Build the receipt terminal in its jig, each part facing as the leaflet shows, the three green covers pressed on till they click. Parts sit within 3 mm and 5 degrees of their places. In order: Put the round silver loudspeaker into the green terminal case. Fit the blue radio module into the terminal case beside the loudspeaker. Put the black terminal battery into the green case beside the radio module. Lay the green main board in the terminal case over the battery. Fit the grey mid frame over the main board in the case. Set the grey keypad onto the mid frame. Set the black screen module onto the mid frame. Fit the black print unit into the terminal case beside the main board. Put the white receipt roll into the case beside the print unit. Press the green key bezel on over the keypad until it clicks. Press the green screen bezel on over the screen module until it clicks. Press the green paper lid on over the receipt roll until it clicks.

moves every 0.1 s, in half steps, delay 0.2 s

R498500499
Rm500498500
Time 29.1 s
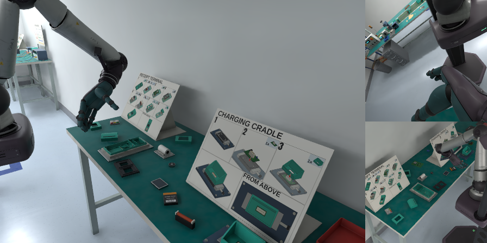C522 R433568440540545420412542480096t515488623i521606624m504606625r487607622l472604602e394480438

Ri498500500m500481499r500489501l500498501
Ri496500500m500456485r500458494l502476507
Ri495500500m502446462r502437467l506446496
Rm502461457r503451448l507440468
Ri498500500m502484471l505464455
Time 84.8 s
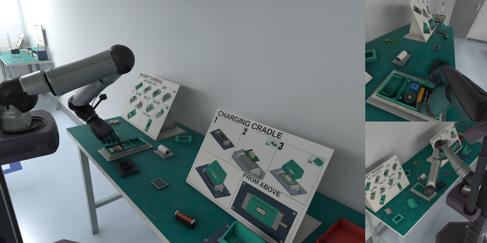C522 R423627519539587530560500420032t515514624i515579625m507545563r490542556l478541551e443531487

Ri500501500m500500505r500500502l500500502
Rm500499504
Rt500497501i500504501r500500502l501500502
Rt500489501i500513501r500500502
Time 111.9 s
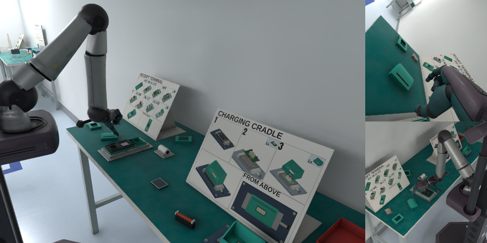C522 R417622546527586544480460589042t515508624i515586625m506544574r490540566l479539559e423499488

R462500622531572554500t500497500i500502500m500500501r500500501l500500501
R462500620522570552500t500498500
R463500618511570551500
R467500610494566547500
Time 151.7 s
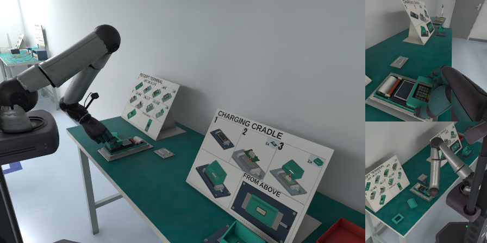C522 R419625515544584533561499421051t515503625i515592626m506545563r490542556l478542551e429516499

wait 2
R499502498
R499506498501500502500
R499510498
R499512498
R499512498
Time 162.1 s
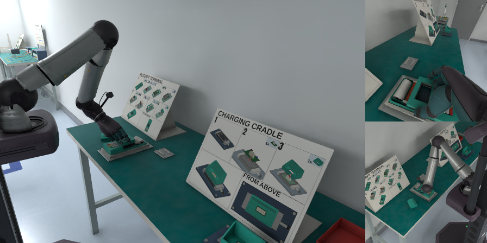C522 R432627524542585532561499421051t515502625i515590625m506545562r490543556l478542551e428512497

R497512497
R497510497
R499510498
R499510498
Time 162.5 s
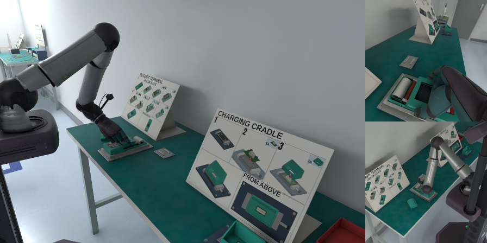C522 R431629524542585532561499421051t515502625i515590625m506545562r490543556l478542551e428514499

R499510498
hold
hold
hold
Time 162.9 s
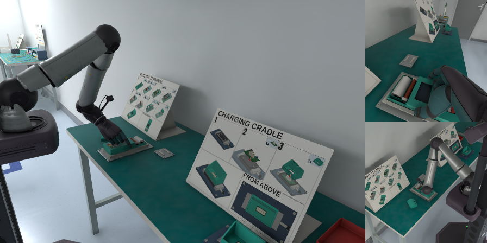C522 R431631525542585532561499421051t515501625i515590625m506545562r490543556l478542551e429516500

R499504496t501528499i503472498
R499506496t502542494i504458493m500500501
R499510498t502545493i504456491
R499512498t501546492i503455491
R501514498
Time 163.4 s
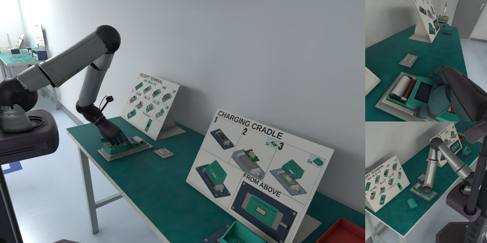C522 R431631524542585532561499421050t516502625i516590626m506545563r490543556l478542551e429516500

R501516498
R501520498
R501522498t502545493m500500499
hold
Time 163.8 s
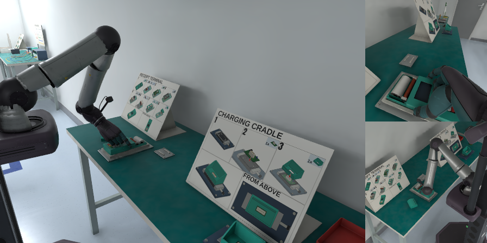C522 R431632524542585532561499421050t517502625i517590626m506545563r490543556l478542551e429517500

hold
R502512499t500535497i501465496
R502506499t500512500i500488500
R502500499t500499500i500501500
R502496499t500497500i500503500
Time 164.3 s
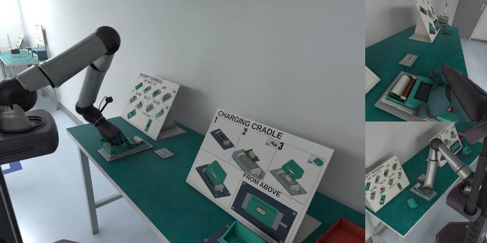C522 R431632524542585532562499421050t518502625i517590626m506545562r490543556l478542551e429517501

Rt500496500i500505500
Rt499494500i499508500m500499505r500497503l501498502
Rt498496500i498505500m500499506r500499503l500499502
Rt498499500m500500506r500498506l500498505
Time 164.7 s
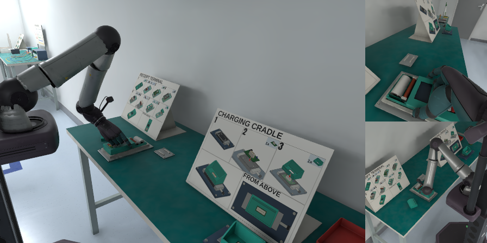C522 R431632524542585532561499421056t517498624i517594625m506545562r490543556l478542551e429516500

Rm500500506r500499504l500500504
R499494498500498500500m500500505l500500502
R497470503500494500500m500500504r500500502l500500502
R489444511498484501500r500500502
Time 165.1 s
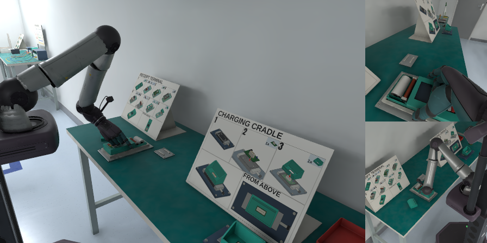C522 R431631524542585532561499421062t516494624i515599625m506544569r490541561l478540555e429516500

R466442536496462501500r500500502e473450484
R446456560496440499500r500500502l501500501e468464504
R433476576494424493500r500500502l501500501e466484528
R432488578493418489500e464492536
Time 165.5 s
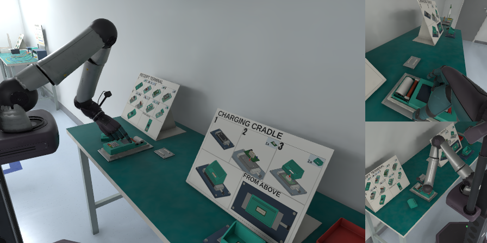C522 R429624527538586535568499427062t515495624i515599625m506544574r490540564l478540558e426510498

R432498578491416490500l500499501e470500535
R435504575492416494500
R442510569497422503500
R450520561501432512500
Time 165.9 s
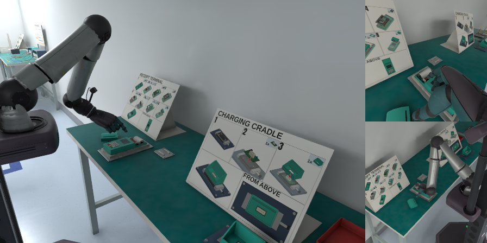C522 R417622541523586545594492467062t515495624i515599625m506544574r490540566l479539559e420507503

R464532545502446516500
R477540529504460514500
R487532514504476507500
hold
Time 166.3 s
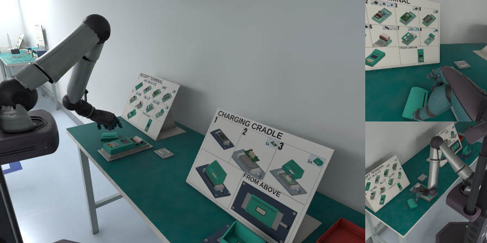C522 R407625553499587549600496509062t515495624i515599625m506544574r490540566l478539560e420508503

hold
hold
hold
R499510498499500502500
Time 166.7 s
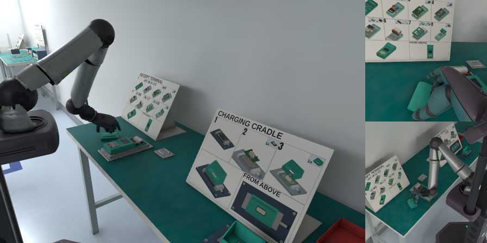C522 R405629555491586550598499519062t515495624i515599625m506544574r490540566l478539560e423511503

R499524498
R499538498
R499544496t500505500i500495500
R499534498
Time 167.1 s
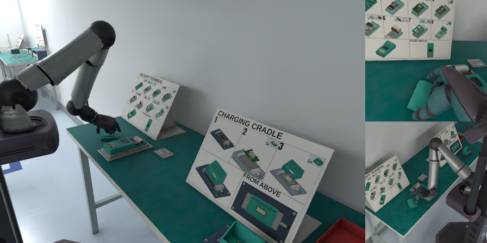C522 R405632555490587549598500519062t515495624i515599625m506544574r490540566l478539560e424512503

R499520498t500504500i500496500
R499506498t500504500i500496500
Rt500504500i500496500
Rt499500500i500499500
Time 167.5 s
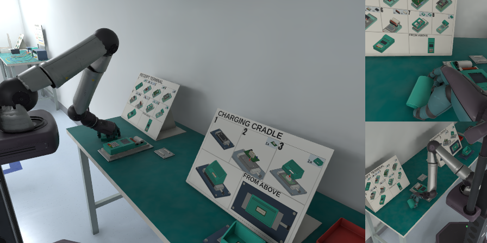C522 R405637555490587549598500519054t515500625i515594626m506544574r490540566l478539560e425519506

Rt500509501i500492501m500500499r500500499l501500499
Rt501517501i501483501m500500497r500500497l501500497
R499494498500502500500t501523500i501477500
R501466496499510498500m500500497r500500497l501500497
R505434495498520494500t500523499m500500497r500500497l501501497
R521410484500542485500t501523499m500500497r500500497
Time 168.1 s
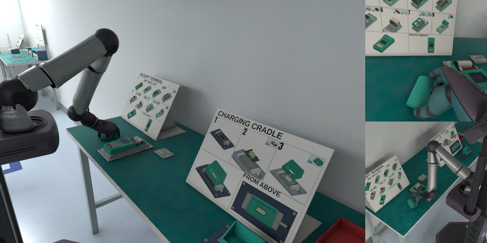C522 R405637555490587549598500519051t515502625i515592626m506544571r490540564l479539557e425519507

R542406470501562479500m500500497r500500497l500500498e459442492
R567424455503576487500m500500497r500500497l500500498
R591448445505584497500
R605474437506586509500m500500497r500501498l500501498
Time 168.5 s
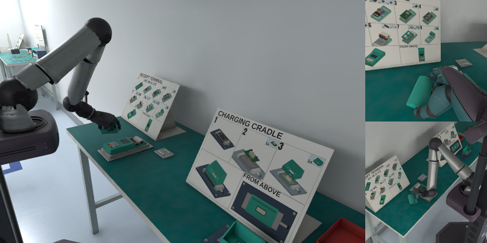C522 R409624553507587549600494498050t515503625i515592626m506544568r490540560l479540554e419509505

R611490435507586512500
R608504438505578511500
R599514443502570508500m500501498r499501499l500501499
R575528455499552504500
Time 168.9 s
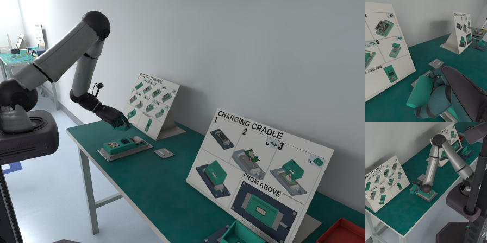C522 R427618543529586543586496450050t515503625i515592626m507544564r491541557l479540552e422505497

R550536470501536502500
R524530483500518500500r500502499
hold
hold
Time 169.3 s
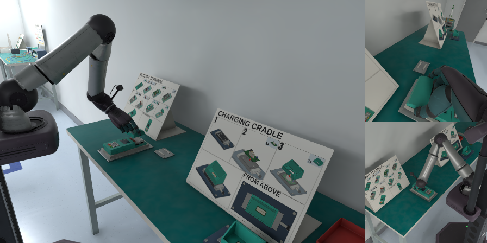C522 R441622534538587531564500423051t515503625i515592626m507545562r490542557l478541551e427508494

hold
hold
R502502499e506508500
R502506501502500499500e510512499
R502510501e509512502
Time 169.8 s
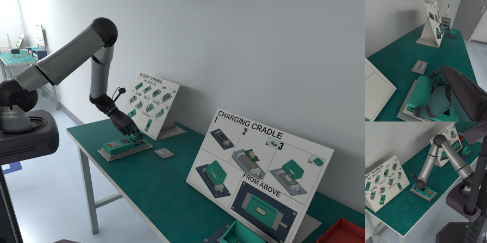C522 R443624534540587530561499421051t515503625i515592626m507545562r490543556l478541551e428510495

R502510499
R499510496
R499510496
R497510497
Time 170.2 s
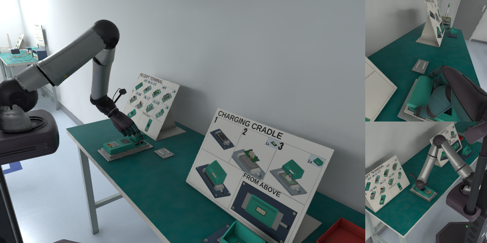C522 R443626534540586531561500421051t515503625i515592626m507545562r490543556l478541551e429512495

R497510497
R497510497
R499512496
R499512498
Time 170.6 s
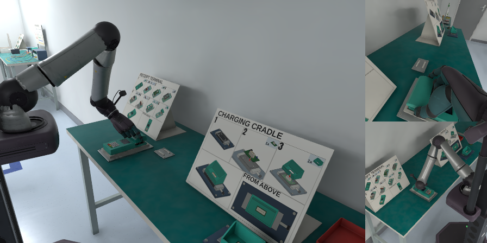C522 R443628534540586531561500421051t515503625i515592626m507545562r490543556l478541551e430513496

R499512498
R499496498
hold
Rt498522499
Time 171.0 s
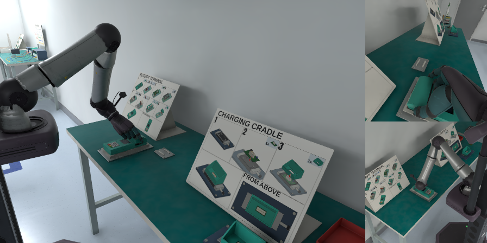C522 R443629534540586531561500421051t517502625i515592626m507545562r490543556l478541551e430515497

hold
hold
hold
R497498497
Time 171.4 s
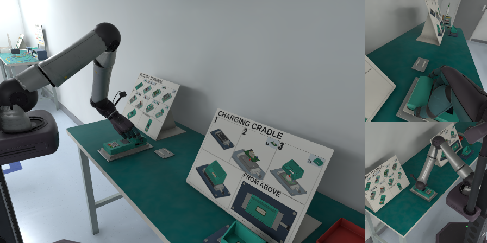C522 R443629534540586531561500421051t515502625i515592626m507545562r490543556l478541551e430514496

Rt500520500i501480500
Rt500519500i501481500
R497500497t500518500i501482500
Ri501483500
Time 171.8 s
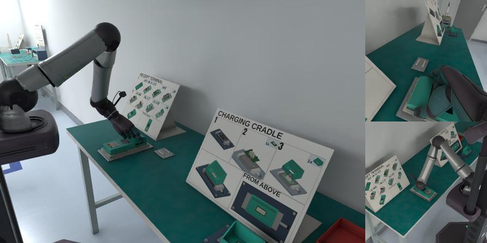C522 R443629534540586531561500421051t515502625i515592626m507545562r490543556l478541551e430514496

Rt500517500
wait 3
R499502498
R499504498
R499506498
R499508498
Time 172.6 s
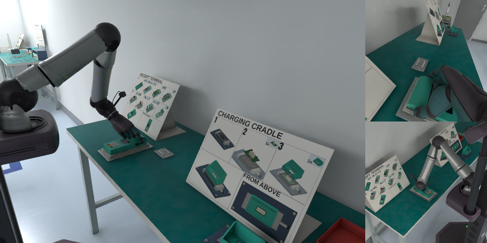C522 R443629534540586531561500421051t516502625i515592626m507545562r490543556l478541551e430514496

hold
R499508496
R497508497
hold
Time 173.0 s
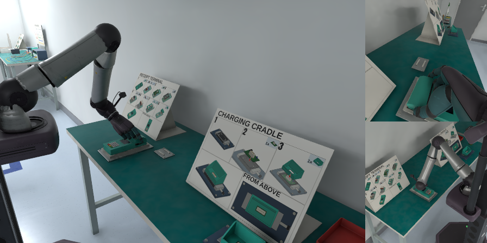C522 R443629534540586531561500421051t517502625i516592626m507545562r490543556l478541551e430514497

R499498498t497516500i500484501
R499498498
hold
hold
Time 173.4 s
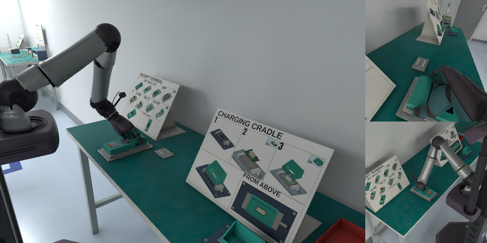C522 R443629534540586531561500421051t517502625i516592626m507545562r490543556l478541551e430515497

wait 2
Rt498514500i500486500
R497500497t499506500i500494500
Rt500499500i500501500
Rt500497500i500503500
Rt500496500i500504500
hold
Rt500497500m500499503r500498502l500499501
